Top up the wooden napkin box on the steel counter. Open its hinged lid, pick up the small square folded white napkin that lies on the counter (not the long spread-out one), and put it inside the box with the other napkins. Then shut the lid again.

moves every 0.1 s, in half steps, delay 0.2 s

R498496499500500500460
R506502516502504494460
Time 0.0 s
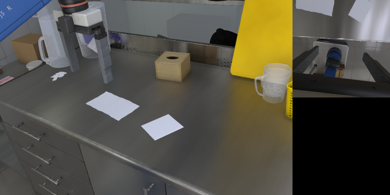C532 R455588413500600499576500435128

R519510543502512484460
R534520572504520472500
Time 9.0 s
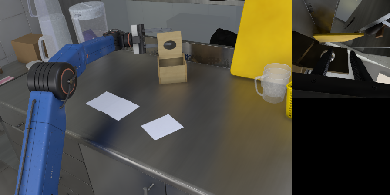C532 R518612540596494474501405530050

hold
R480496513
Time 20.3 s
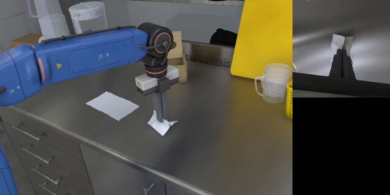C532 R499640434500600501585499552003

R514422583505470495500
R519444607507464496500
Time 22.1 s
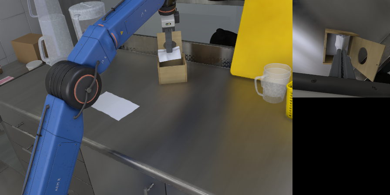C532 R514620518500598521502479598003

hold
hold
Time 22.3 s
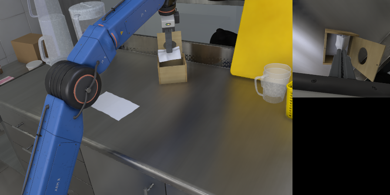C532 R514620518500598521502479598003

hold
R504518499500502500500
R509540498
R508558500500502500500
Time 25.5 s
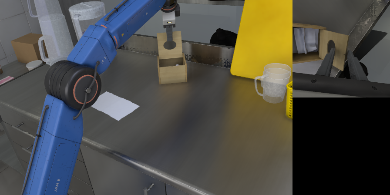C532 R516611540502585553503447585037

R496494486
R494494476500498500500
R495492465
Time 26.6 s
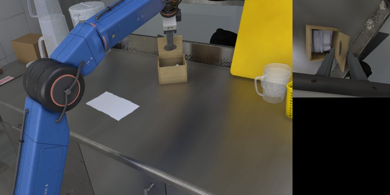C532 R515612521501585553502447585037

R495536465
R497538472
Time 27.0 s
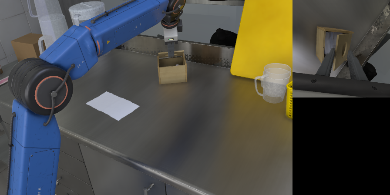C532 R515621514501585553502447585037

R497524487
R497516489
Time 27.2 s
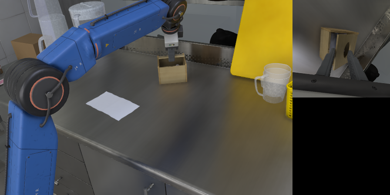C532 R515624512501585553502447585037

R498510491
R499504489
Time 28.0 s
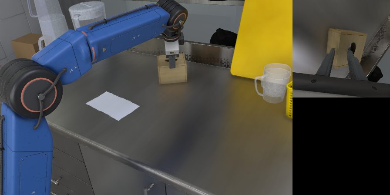C532 R515628507501585553502447585037

hold
R495474482501500498540
R491450464501500498540
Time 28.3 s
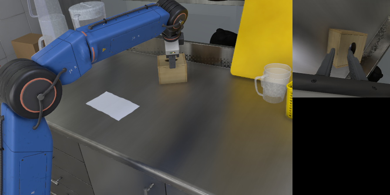C532 R515628507501585553502447585037

R482426453500500500540
R477422456498500499540
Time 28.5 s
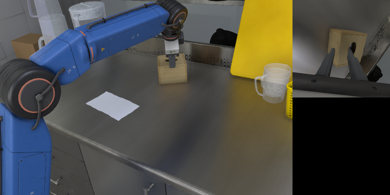C532 R514625504502585553502447585037

R474422459500500500540
R478440469500500500540
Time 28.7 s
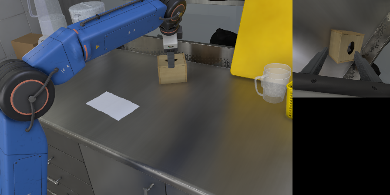C532 R512615498502585553502447585077

R486464482500500500540
R493486494500500500527
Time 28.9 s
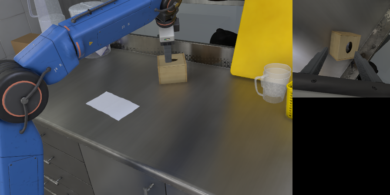C532 R510609495502585553502447585101

hold
R498496501
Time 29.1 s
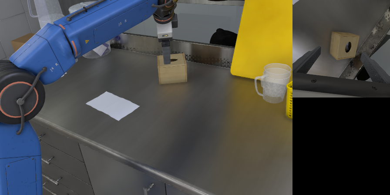C532 R509607494502585553502447585128

hold
hold
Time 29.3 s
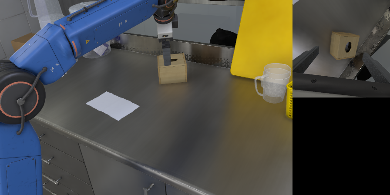C532 R509607494502585553502447585128

hold
hold
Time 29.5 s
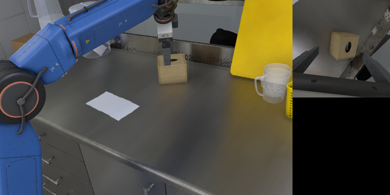C532 R509607494502585553502447585128

hold
hold
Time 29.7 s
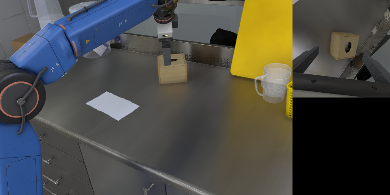C532 R509607494502585553502447585128

hold
hold
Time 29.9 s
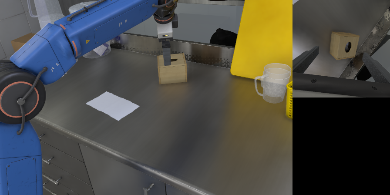C532 R509607494502585553502447585128

done
